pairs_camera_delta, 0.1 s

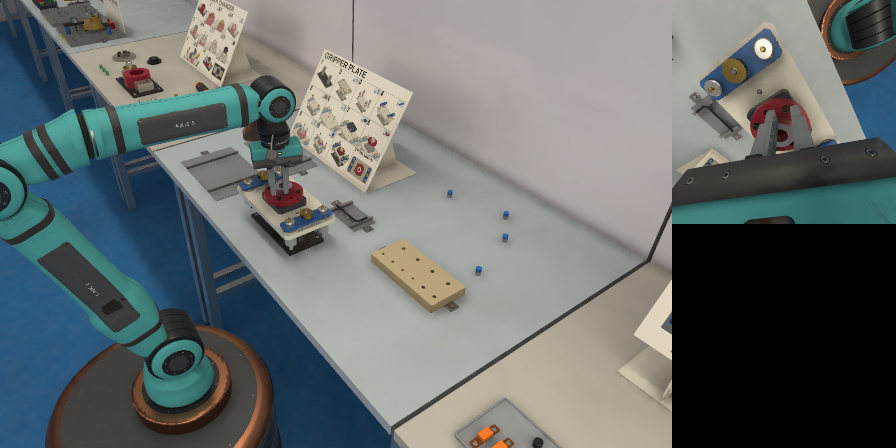R -133 -84 1293, 1 80 60, -97 16 -19, 19. Base. Camera 1700, -1 -80 -59

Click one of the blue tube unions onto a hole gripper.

position x=-1 y=+8 z=+5 rotation rx=-0.1 ry=-6.9 rz=-5.0 | base forward=+0 left=+0 turn_left=+0.0
